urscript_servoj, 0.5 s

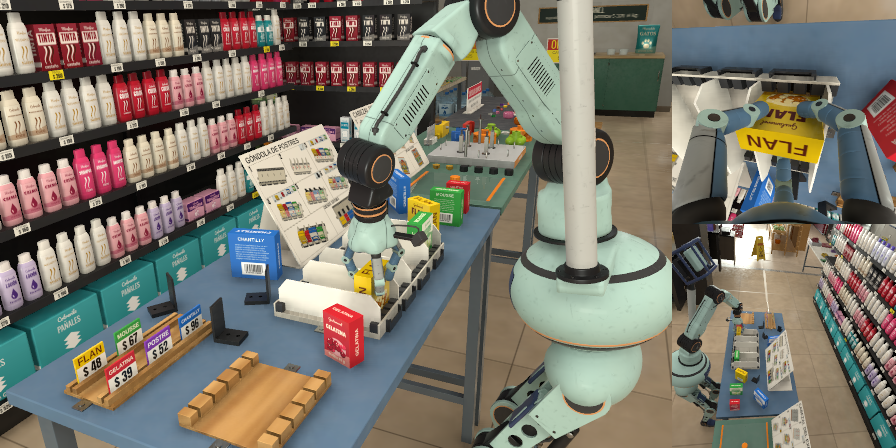R joints -60 29 106 -19 52 8, 240 369 86, 4 -21 -98, 42 89 -18, 42, tips 0 -28 146, 23 12 145, -29 16 147. Torso joints 279. Base. Camera -217 1225 565, 50 -79 -35, -85 -53 -3
servoj([-1.0455, 0.5115, 1.8437, -0.3283, 0.9147, 0.1406])
rq_move(179)
set_thumb([0.000, -0.028, 0.146])
set_index([0.023, 0.012, 0.145])
set_middle([-0.029, 0.016, 0.147])
set_torso([0.279])
set_base([0.000, 0.000, 0.0000])

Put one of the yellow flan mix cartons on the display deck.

servoj([-1.0474, 0.5125, 1.8438, -0.3332, 0.9161, 0.1521])
rq_move(159)
set_thumb([0.000, -0.034, 0.146])
set_index([0.028, 0.015, 0.145])
set_middle([-0.034, 0.019, 0.147])
